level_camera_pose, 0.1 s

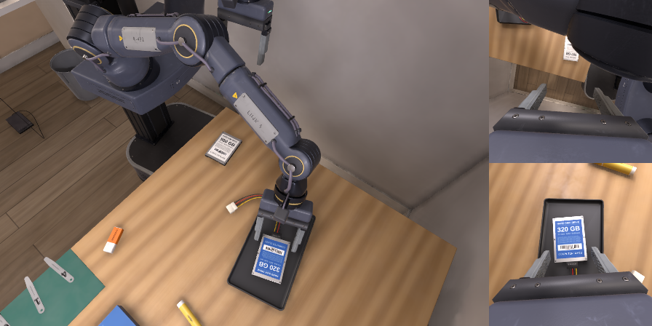R 75 654 180, -15 87 -48, -95 0 30, 80. L -7 429 570, -8 98 -16, -89 0 46, 92. Camera 690, 0 86 52, 100 0 0
R519664295485587452405500530080 L498607392492598484411500546092

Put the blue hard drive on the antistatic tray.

R517656297485587452405500530080
